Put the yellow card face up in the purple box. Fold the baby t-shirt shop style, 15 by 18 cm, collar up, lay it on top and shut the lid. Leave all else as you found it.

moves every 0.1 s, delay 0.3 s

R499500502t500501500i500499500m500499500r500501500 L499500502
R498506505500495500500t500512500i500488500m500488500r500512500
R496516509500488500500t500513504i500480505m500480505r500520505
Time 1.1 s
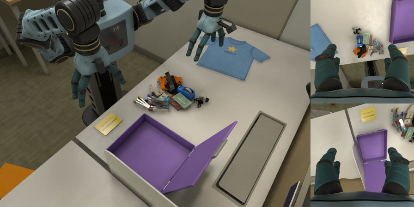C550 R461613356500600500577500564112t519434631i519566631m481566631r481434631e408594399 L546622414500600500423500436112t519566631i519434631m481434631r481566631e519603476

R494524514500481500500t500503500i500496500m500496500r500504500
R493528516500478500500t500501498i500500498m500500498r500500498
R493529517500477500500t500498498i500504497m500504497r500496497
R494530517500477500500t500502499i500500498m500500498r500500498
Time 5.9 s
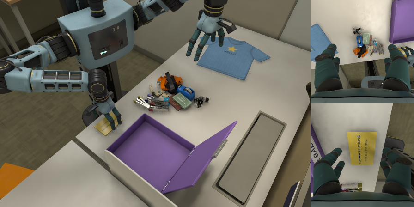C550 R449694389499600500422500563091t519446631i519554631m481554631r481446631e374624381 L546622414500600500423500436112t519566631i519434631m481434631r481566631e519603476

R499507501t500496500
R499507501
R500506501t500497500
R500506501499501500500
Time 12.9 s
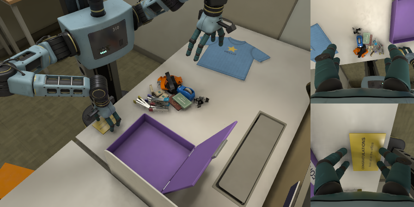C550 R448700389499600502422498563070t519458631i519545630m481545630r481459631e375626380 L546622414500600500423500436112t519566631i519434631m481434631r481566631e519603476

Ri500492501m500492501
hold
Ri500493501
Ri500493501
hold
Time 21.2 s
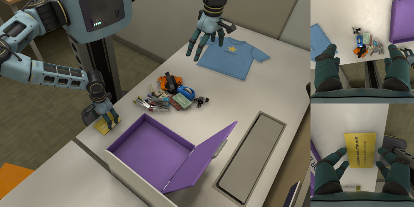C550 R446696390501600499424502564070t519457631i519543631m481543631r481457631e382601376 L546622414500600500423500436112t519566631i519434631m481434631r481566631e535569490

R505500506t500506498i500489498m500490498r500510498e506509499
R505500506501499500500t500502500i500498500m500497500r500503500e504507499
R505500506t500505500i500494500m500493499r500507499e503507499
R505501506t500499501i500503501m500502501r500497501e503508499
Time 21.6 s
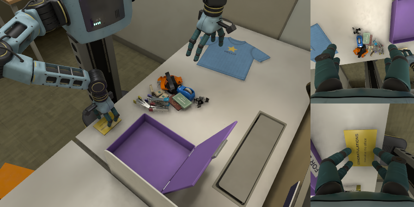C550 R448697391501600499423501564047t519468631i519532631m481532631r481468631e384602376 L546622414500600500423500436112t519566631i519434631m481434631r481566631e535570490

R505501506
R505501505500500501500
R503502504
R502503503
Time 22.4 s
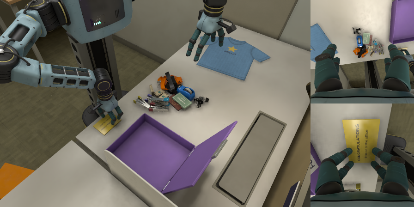C550 R451698394500600500423500564043t519470631i519530631m481530631r481470631e387606375 L546622414500600500423500436112t519566631i519434631m481434631r481566631e535569490

R500500501
hold
hold
hold
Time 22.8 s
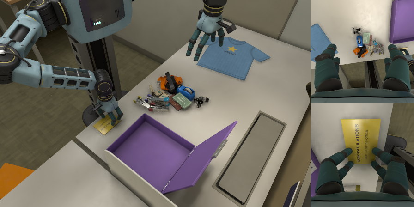C550 R451699395500600500423500564043t519470631i519530631m481530631r481470631e387607375 L546622414500600500423500436112t519566631i519434631m481434631r481566631e535569490

R500501501
Rm500501500
R500501500
R500501500500503500500
R499501500500510500500
R497501499500516500500
R496501499500519500500
R496501498500520500500
R496501499500520500500
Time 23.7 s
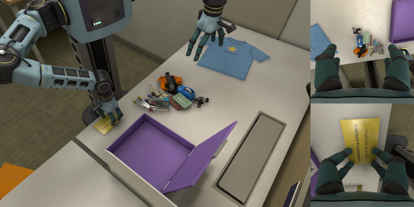C550 R451699394500600500427500568043t519470631i519530631m481530631r481470631e387607375 L546622414500600500423500436112t519566631i519434631m481434631r481566631e535569490

R496501499500521500500
R496501499500521500500
R496501498500521500500m500499499
R496501498500520500500
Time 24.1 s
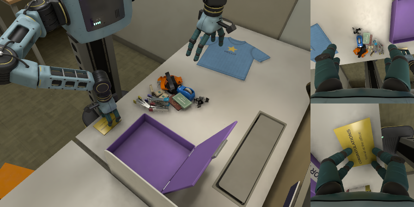C550 R450699394500600500444500583043t519470631i519530631m481531631r481470631e385608376 L546622414500600500423500436112t519566631i519434631m481434631r481566631e535569490

R496501499500520500500
R495501499500520500500m500500501r500499499
R495501499501521500500
R495501499501521500500
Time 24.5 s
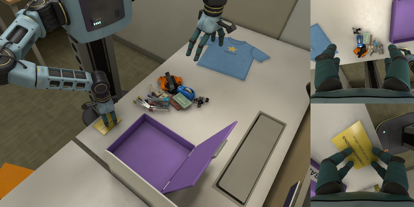C550 R449699393501600500466500594043t518470631i519530631m481530630r481470631e383609376 L546622414500600500423500436112t519566631i519434631m481434631r481566631e535569490

R496501499501521500500r500500501
R496501499500521501500m500499500
R496502500500520501500
R495501501500519500500r500501500
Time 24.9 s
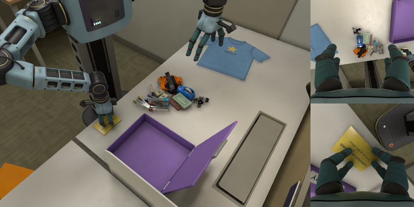C550 R448699392501600500489500599043t518470631i519530631m481531631r481469630e381610376 L546622414500600500423500436112t519566631i519434631m481434631r481566631e535569490

R494501501500518500500m500498499
R494501501500517500500
R494501502500517500500
R494501502500518500500
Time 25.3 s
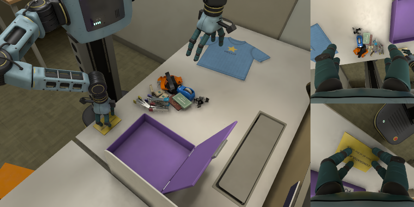C550 R446699392500600500512500599044t518470631i519530631m481531631r481470631e380610377 L546622414500600500423500436112t519566631i519434631m481434631r481566631e535569490

R493501502500518500500m500501500
R493501502501517500500
R494501502501517500500
R494501502501517500500r500499500
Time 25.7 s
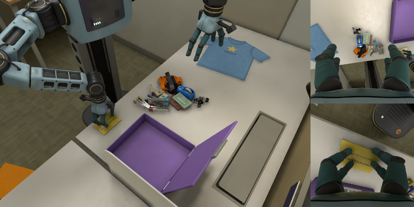C550 R445699392500600500532500595043t518470631i519530631m481529630r481470631e377611377 L546622414500600500423500436112t519566631i519434631m481434631r481566631e535569490

R494501502500517500500
R493501502500518500500
R494501502500515500500t501499500
R496501502
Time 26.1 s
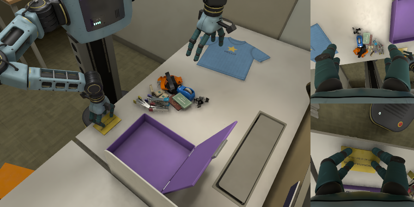C550 R443699393500600500550500587043t518470631i519530631m481530631r481470631e375612378 L546622414500600500423500436112t519566631i519434631m481434631r481566631e535569490

hold
Rt499500500
hold
hold
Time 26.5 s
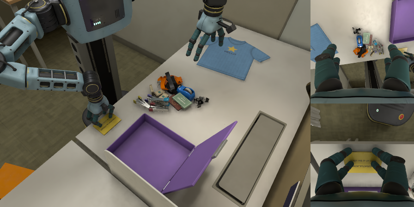C550 R441699393500600500562500578044t519469631i519530631m481530631r481470631e373612378 L546622414500600500423500436112t519566631i519434631m481434631r481566631e535569490

Rm500500501
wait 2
R500498501t500498500i500503500m500504500r500496500
R500496501501501500500t500494500i500507500m500508500r500492500
R501496500t500483500i500518500m500521500r500480500
R502497500t500473500i500528500m500528500r500472500
R502498500t500474501i500530500m500528500r500472500
R503499499t500481499
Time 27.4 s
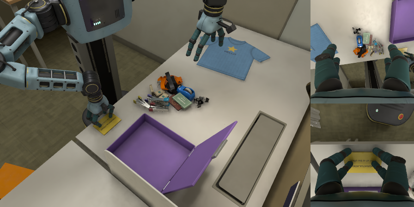C550 R441699393500600500563500578049t518467631i519532631m481533631r481467631e373612379 L546622414500600500423500436112t519566631i519434631m481434631r481566631e535569490

R503499499
R503499499
R503499499
R503499499
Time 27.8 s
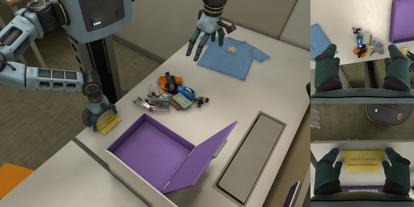C550 R442698393500600501563499578109t518437632i519563632m481563632r481437632e373612378 L546622414500600500423500436112t519566631i519434631m481434631r481566631e535569490

R503499499
R503499499
R503499499
R503500499
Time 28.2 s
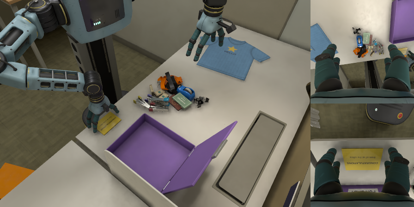C550 R443698392500600501563499578112t518434631i519567631m481566631r481434631e374612378 L546622414500600500423500436112t519566631i519434631m481434631r481566631e535569490

R503500500
R503499500
R503499499
hold
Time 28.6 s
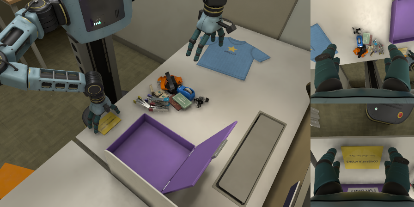C550 R444698391500600501563499578112t518434631i519567631m481566631r481434631e375612378 L546622414500600500423500436112t519566631i519434631m481434631r481566631e535569490

R503499499
R503499499
R503499499
R503499499
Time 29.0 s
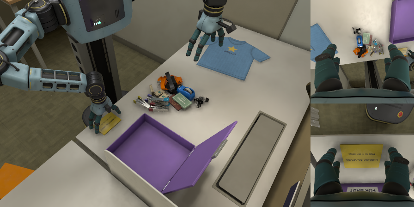C550 R446698391500600501563499578112t518434631i519567631m481566631r481434631e376612378 L546622414500600500423500436112t519566631i519434631m481434631r481566631e535569490

R503499499
R503499499
R503499499
R503499499
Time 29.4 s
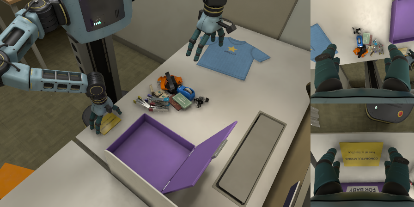C550 R447698390500600501563499578112t518434631i519567631m481566631r481434631e377612377 L546622414500600500423500436112t519566631i519434631m481434631r481566631e535569490

hold
hold
hold
R500502500t501502500i500498500m500499500r500501500
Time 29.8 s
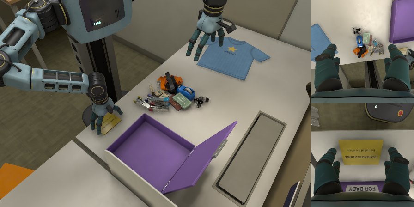C550 R448698389500600501563499578112t518434631i519567631m481566631r481434631e378612377 L546622414500600500423500436112t519566631i519434631m481434631r481566631e535569490

R501503500499501501500t500505502i500493502m500493502r500507502
R501504499t500501500i500499500m500499500r500501500
R501504499i500500499r500500499
R501504499i500501499m500502499r500499499
R500504500
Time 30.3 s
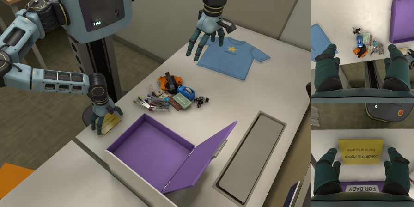C550 R448698389500600501563499577112t519436631i519564632m481564632r481436632e379612377 L546622414500600500423500436112t519566631i519434631m481434631r481566631e535569490

R500503500
R500503501
hold
hold
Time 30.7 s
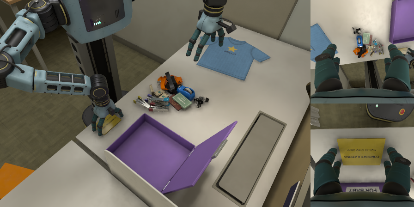C550 R449700388499600500564500577112t518436631i519564631m481564631r481436631e380613377 L546622414500600500423500436112t519566631i519434631m481434631r481566631e535569490

hold
Rt500503501i500497501m500497501r500503501
Rt500507502i500491503m500491503r500509503
Rt500508502i500488503m500489503r500512503
Rm500490502
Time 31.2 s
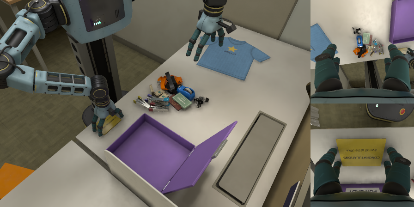C550 R449701388500600500564500577112t518436631i519564631m481564631r481436631e380613377 L546622414500600500423500436112t519566631i519434631m481434631r481566631e535569490

Rt500504501i500492502m500492502
Rr500508501
hold
Ri500492501
hold
hold
Rt500502500i500495501m500495501r500505501
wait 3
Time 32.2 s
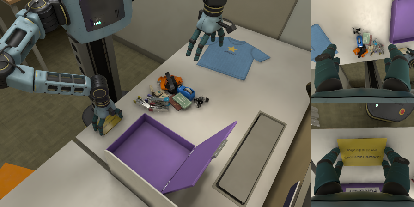C550 R449700389500600500564500577101t518441632i519558632m481559633r481442632e380613377 L546622414500600500423500436112t519566631i519434631m481434631r481566631e535569490

R496500503
R494500505
R491500507
R491500508
R491500508
R491500508
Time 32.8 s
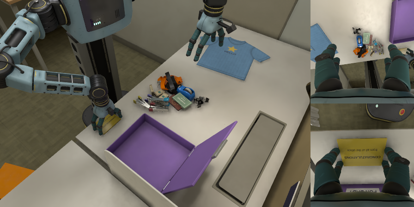C550 R448700389500600500564500577101t518441632i519558632m481559633r481442632e379613377 L546622414500600500423500436112t519566631i519434631m481434631r481566631e535569490

R491500508
R491500508
R491500508
R491500508
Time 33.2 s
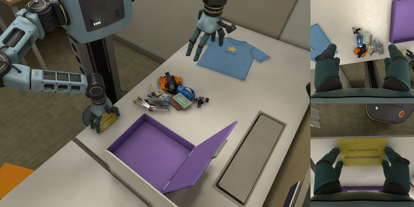C550 R445700392500600500564500577101t518441632i519558632m481559633r481442632e377613378 L546622414500600500423500436112t519566631i519434631m481434631r481566631e535569490

R491500508
R491500508
R491500508
R491500507r500506502
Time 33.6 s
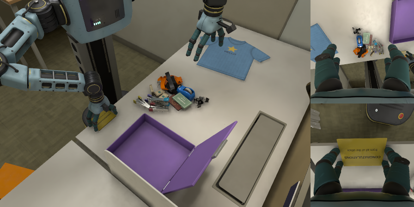C550 R442700394500600500564500577101t518441632i519558632m481559633r481442632e374614378 L546622414500600500423500436112t519566631i519434631m481434631r481566631e535569490

hold
R496500503
R499500502
hold
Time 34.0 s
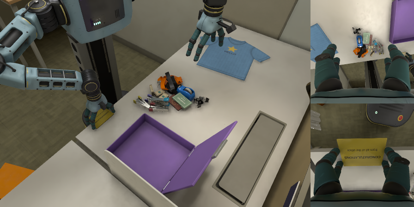C550 R439700396500600500564500577101t518441632i519558632m481559633r481442632e372614379 L546622414500600500423500436112t519566631i519434631m481434631r481566631e535569490

hold
R500500500m500496501e504496498
R501500500e505496498
R502500499e504497498
R503500499e503501499
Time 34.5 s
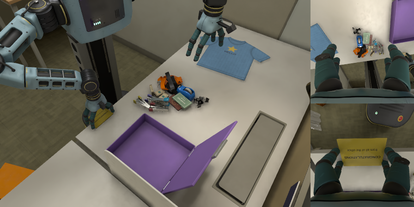C550 R438700397500600500564500577101t518441632i519558632m481559633r481442633e371614379 L546622414500600500423500436112t519566631i519434631m481434631r481566631e535569490

R502500499e502500499
Ri500496501m500497501r500505501
Rt500501500i500499500m500499500r500501500
Rt500499500i500501500m500501500r500499500
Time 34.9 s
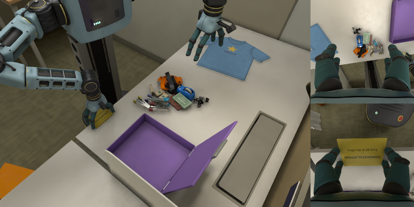C550 R439700396500600500564500577101t518441632i519558632m481559633r481442633e372613379 L546622414500600500423500436112t519566631i519434631m481434631r481566631e535569490

Rt500497500i500503500m500502500r500497500
hold
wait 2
Rm500501500
hold
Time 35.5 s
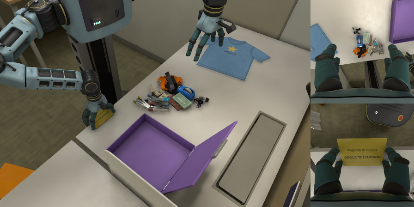C550 R439700396500600500564500577107t518438632i519562632m481561633r481439633e372613379 L546622414500600500423500436112t519566631i519434631m481434631r481566631e535569490

R499501502498500498500
R498501503497500496500
R497501503496500495500m500501500
R496501504495500494500
R496502504495500494500r500499501
R497502504495500494500
hold
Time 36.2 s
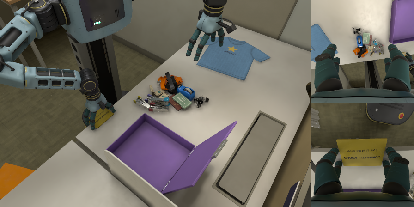C550 R439701396503600497564500577107t518438632i519562632m481562633r481439633e370613380 L546622414500600500423500436112t519566631i519434631m481434631r481566631e535569490

hold
Rr500501500
Rm500499501
hold
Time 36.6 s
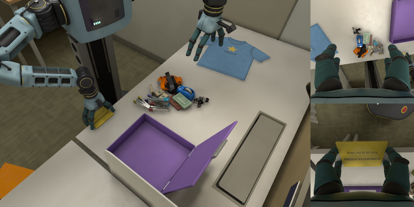C550 R438701397510599492564500577107t518438632i519562632m481563633r481437633e367614381 L546622414500600500423500436112t519566631i519434631m481434631r481566631e535569490

Rr500501500
Rt500503499i500498499m500498498r500501498
hold
Ri500498499
Rt500499500i500502499m500497499r500503499
Rt500504502i500494502m500496502r500505502
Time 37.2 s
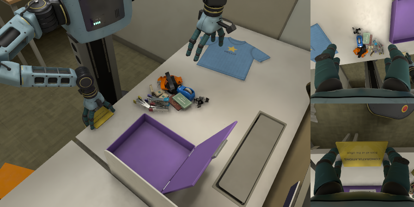C550 R438701397510599491564500577106t518439632i519561632m481562633r481438633e366614381 L546622414500600500423500436112t519566631i519434631m481434631r481566631e535569490

Rt500509502i500487503m500489503r500511503
Rt500515501i500479503m500482503r500518503
Ri500481503m500482503
Rt500513502
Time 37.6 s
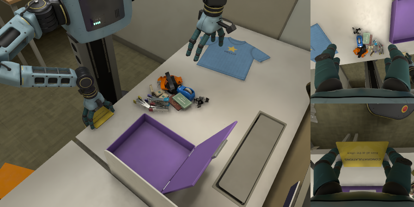C550 R438701397510599492564500577104t518440631i519561631m481560631r481440631e366614381 L546622414500600500423500436112t519566631i519434631m481434631r481566631e535569490

Rt500510502i500485502m500487502r500512502
Rt500507502i500489502m500491502r500507502
Rt500506501i500492501m500495501r500504501
Rt500505501i500493501m500496501r500503501
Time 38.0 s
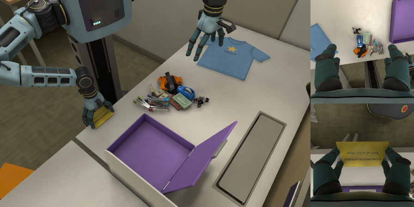C550 R438701397511599492564500577100t518443631i519559632m481558632r481443632e366614381 L546622414500600500423500436112t519566631i519434631m481434631r481566631e535569490

Rt500506501m500495501r500504501
hold
Rt500505501i500493502m500496501r500503501
Rt500504501i500494502m500497501r500502501
Ri500495502m500498501r500501500
Rm500497501
R500499500t500506502i500490502m500493502r500505501
R501498500t500508502i500487502m500490502r500508502
R502497499t500509501i500487502m500489502r500509502
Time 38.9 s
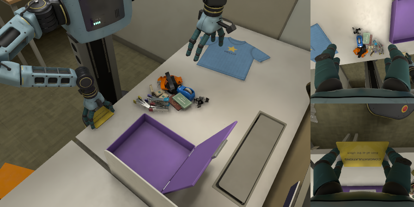C550 R438701397510599491564500577102t518442631i519560631m481559632r481442632e366614381 L546622414500600500423500436112t519566631i519434631m481434631r481566631e535569490

R503496499t500512502i500483503m500485503r500513503
R505495496t500513502i500482503
R508493494t500511502i500485503m500489502r500510502
R511493492t500509502i500487503m500493501r500505501
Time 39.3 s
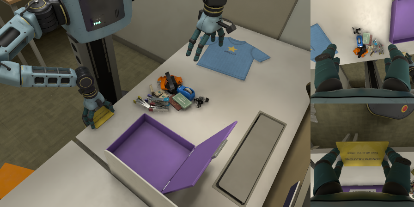C550 R438701397510599492564500577100t518442631i519559632m481558632r481442632e367614381 L546622414500600500423500436112t519566631i519434631m481434631r481566631e535569490

R512493491t500508502i500488503m500501500r500501500
R512492491t500506501i500489502m500502500r500495499
R511492492t500504501i500491502m500503500r500498500
R508494495t500506501i500487502m500499500r500502500
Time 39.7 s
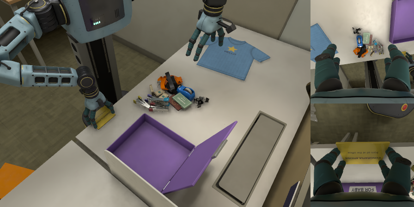C550 R441699395510599492564500577100t518443631i519560631m481550634r481449634e368613381 L546622414500600500423500436112t519566631i519434631m481434631r481566631e535569490

Rt500508501i500485502m500496500r500506500
Rt500511502i500482503m500493501r500508501
Rt500510502i500485503m500495501r500505501
Rt500507501i500489502m500501500r500499500
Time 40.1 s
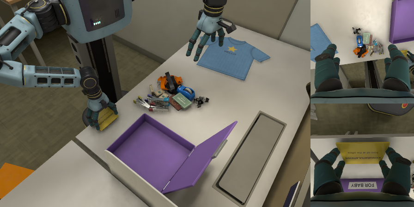C550 R445696392510599492564500577101t518443631i519560631m481552634r481447634e370612379 L546622414500600500423500436112t519566631i519434631m481434631r481566631e535569490

Rt500506501i500492502m500505499r500494499
Rt500504501i500494502m500507499r500492499
Ri500495501m500507498r500492498
R499500501t500502501i500496501m500506499r500494499
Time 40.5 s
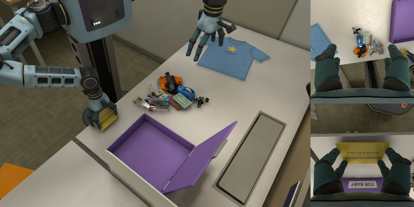C550 R445696392510599492564500577100t518443631i519559631m481548634r481453634e371612379 L546622414500600500423500436112t519566631i519434631m481434631r481566631e535569490

Rt500505501i500491502m500499500r500501500
Rt500508501i500486502m500494501r500506501
Rt500512502i500481503m500488502r500512502
Ri500482503
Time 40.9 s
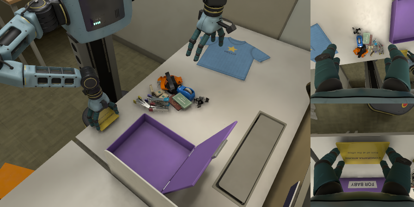C550 R445696392510599492564500577102t518442631i519560631m481555633r481445633e371612379 L546622414500600500423500436112t519566631i519434631m481434631r481566631e535569490

Rt500508501i500487502m500498500r500502500
Rt500506501i500491502m500504499r500495499
R500495500t500504501i500494502m500507499r500492499
R502487499t500503501i500495502m500508499r500491499
